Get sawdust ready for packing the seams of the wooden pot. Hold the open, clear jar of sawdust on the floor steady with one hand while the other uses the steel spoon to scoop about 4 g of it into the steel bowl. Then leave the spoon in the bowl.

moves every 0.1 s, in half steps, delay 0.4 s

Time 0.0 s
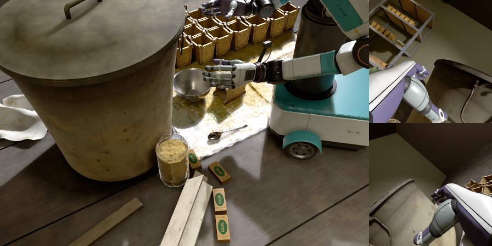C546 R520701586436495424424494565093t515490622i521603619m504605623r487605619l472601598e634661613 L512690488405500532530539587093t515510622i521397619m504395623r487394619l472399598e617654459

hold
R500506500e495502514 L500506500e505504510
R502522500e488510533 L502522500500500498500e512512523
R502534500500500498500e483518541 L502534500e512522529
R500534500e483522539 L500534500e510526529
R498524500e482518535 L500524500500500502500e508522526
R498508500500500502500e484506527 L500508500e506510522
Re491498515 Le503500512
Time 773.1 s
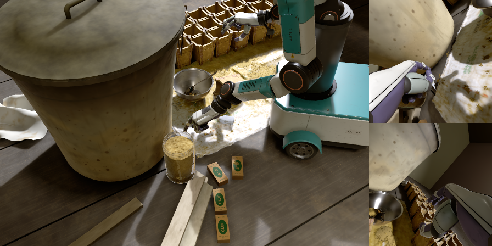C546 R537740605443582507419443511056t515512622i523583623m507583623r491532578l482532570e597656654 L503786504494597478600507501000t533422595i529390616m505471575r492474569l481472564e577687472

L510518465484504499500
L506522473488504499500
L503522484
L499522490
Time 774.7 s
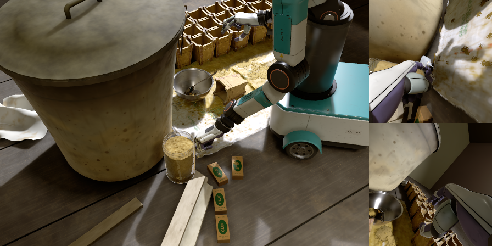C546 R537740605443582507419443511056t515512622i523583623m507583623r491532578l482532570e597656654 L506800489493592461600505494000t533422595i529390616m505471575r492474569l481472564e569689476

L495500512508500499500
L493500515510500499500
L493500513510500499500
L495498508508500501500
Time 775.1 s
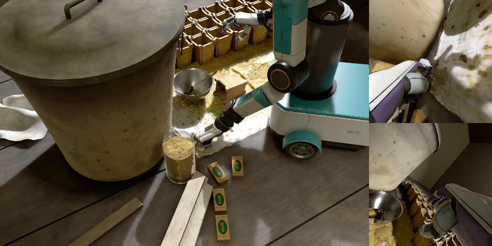C546 R537740605443582507419443511056t515512622i523583623m507583623r491532578l482532570e597656654 L505801492494594468600505494000t533422595i529390616m505471575r492474569l481472564e569689475

L498488504
L502476500
L504468500502502500500
L508466501504506500500
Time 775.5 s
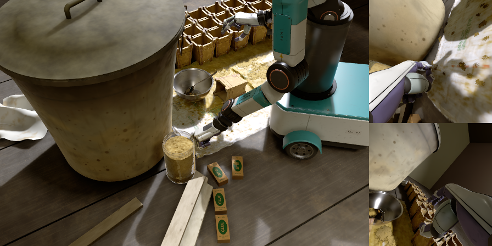C546 R537740605443582507419443511056t515512622i523583623m507583623r491532578l482532570e597656654 L504801495494596474600505495000t533422595i529390616m505471575r492474569l481472564e568689475

L515466507506514500500
L521464515510520499500
L525462518514522499500
L528462522514524497500
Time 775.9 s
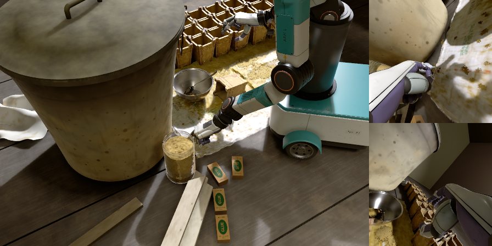C546 R537740605443582507419443511056t515512622i523583623m507583623r491532578l482532570e597656654 L504797496494597476600505495000t533422595i529390616m505471575r492474569l481472564e572688472

L526464520514524499500
L523468516512522499500
L517476511508516499500
L511484507506510500500
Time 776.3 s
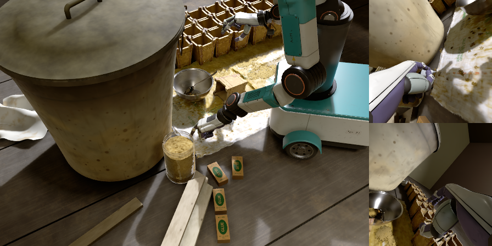C546 R537740605443582507419443511056t515512622i523583623m507583623r491532578l482532570e597656654 L508789499492598484598505481000t533422595i529390616m505471575r492474569l481472564e577683462

L504492504
hold
hold
hold
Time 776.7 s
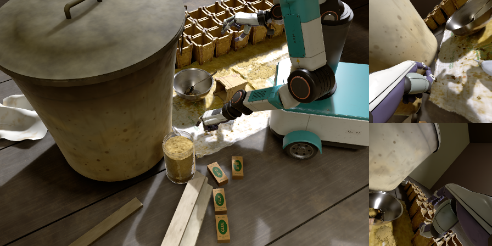C546 R537740605443582507419443511056t515512622i523583623m507583623r491532578l482532570e597656654 L513782503491599493594506467000t533422595i529390616m505471575r492474569l481472564e579679452

hold
hold
hold
hold
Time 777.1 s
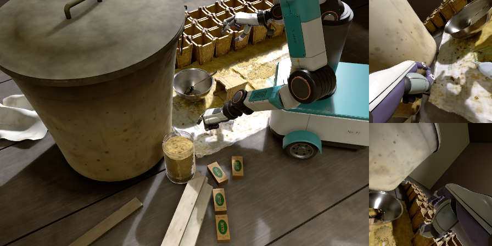C546 R537740605443582507419443511056t515512622i523583623m507583623r491532578l482532570e597656654 L514781504491599495593507465000t533422595i529390616m505471575r492473569l481472564e579678451

hold
hold
hold
hold
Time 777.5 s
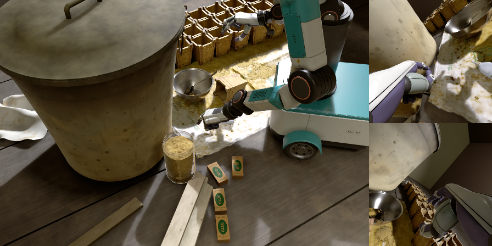C546 R537740605443582507419443511056t515512622i523583623m507583623r491532578l482532570e597656654 L514781504491599495593507465000t533422595i529390616m505471575r492473569l481472564e579678451

hold
hold
hold
hold
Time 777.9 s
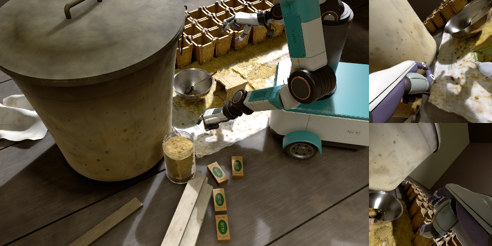C546 R537740605443582507419443511056t515512622i523583623m507583623r491532578l482532570e597656654 L514781504491599495593507465000t533422595i529390616m505471575r492474569l481472564e579678451

hold
hold
hold
hold
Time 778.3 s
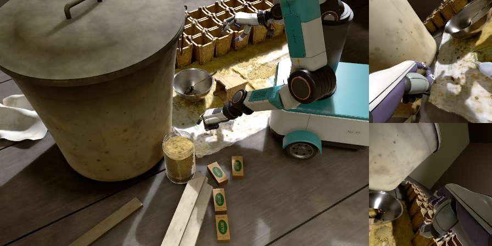C546 R537740605443582507419443511056t515512622i523583623m507583623r491532578l482532570e597656654 L514781504491599495593507465000t533422595i529390616m505471575r492473569l481472564e579678451

hold
hold
hold
hold
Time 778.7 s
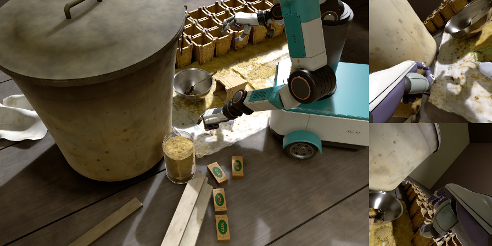C546 R537740605443582507419443511056t515512622i523583623m507583623r491532578l482532570e597656654 L514781504491599495593507465000t533422595i529390616m505471575r492474569l481472564e579678451

hold
hold
hold
hold
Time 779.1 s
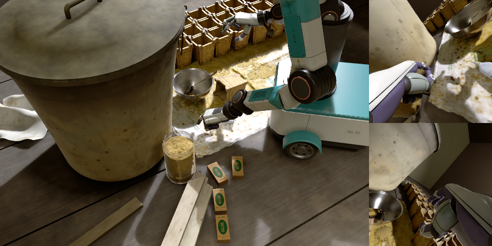C546 R537740605443582507419443511056t515512622i523583623m507583623r491532578l482532570e597656654 L514781504491599495593507465000t533422595i529390616m505471575r492473569l481472564e579678451

hold
hold
hold
hold
